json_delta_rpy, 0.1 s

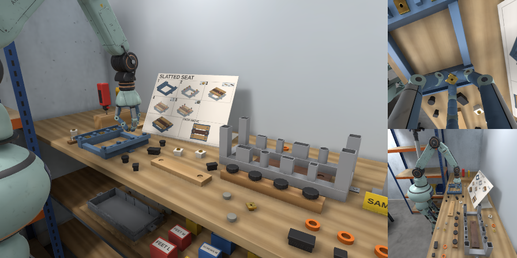R 432 40 79, 0 0 -100, 68 -73 0, 19, tips 0 -17 145, 16 8 146, -15 9 146. Base. Camera -107 -726 354, 74 60 -30, 63 -78 -2

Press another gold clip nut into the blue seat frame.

{"arm": {"position": {"x": 3.3, "y": -4.6, "z": -0.1}, "rotation": {"roll": -0.4, "pitch": 0.2, "yaw": -9.0}, "grip": 0.03}}
